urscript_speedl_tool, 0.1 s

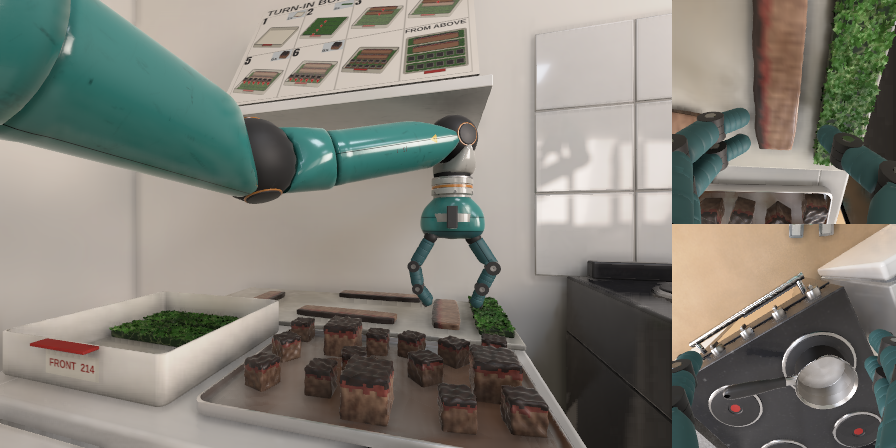R 351 -162 -34, 0 100 0, -69 0 72, 126, tips 0 -75 146, 12 74 147, -12 74 147. L 173 108 497, -1 100 -1, 95 0 -31, 53, tips 0 35 145, 12 -35 147, -12 -34 147. Base. Head 46 0. Camera 1007, 0 0 100, 100 0 0

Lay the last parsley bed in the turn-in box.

speedl(in_tool([0.000, 0.000, 0.000, 0.00, 0.00, 0.00]), a=5) # right
rq_move(0) # right
set_thumb([0.000, 0.000, 0.000]) # right
set_index([0.000, 0.000, 0.000]) # right
set_middle([0.000, 0.000, 0.000]) # right
speedl(in_tool([0.116, 0.125, -0.004, 0.00, 0.00, 0.00]), a=5) # left
rq_move(150) # left
set_thumb([0.000, 0.000, 0.000]) # left
set_index([0.000, 0.000, 0.000]) # left
set_middle([0.000, 0.000, 0.000]) # left
set_base([0.000, 0.000, 0.00])
set_head([0.00, 0.00])
